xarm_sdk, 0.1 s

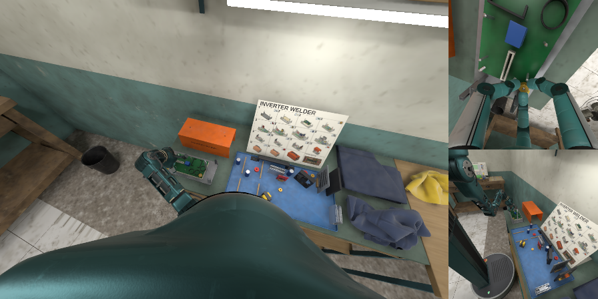R 393 360 40, 11 11 -99, -97 23 -8, 15, tips 0 -15 151, 14 8 152, -14 8 152. Base. Camera 98 14 764, 53 10 -84, 19 -98 0
arm.set_servo_cartesian([393.0, 359.9, 39.9, -175.6, 7.8, -103.0])
arm.set_gripper_position(88)
arm.move_thumb(0.0, -15.0, 151.4)
arm.move_index(14.2, 8.2, 151.9)
arm.move_middle(-14.3, 8.3, 151.9)
base.move(0.0, 0.0, 0.0)

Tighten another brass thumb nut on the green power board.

arm.set_servo_cartesian([393.8, 359.5, 39.8, -175.6, 7.8, -88.0])
arm.set_gripper_position(93)
arm.move_thumb(0.0, -16.0, 152.4)
arm.move_index(13.2, 8.2, 151.9)
arm.move_middle(-13.3, 8.3, 151.9)
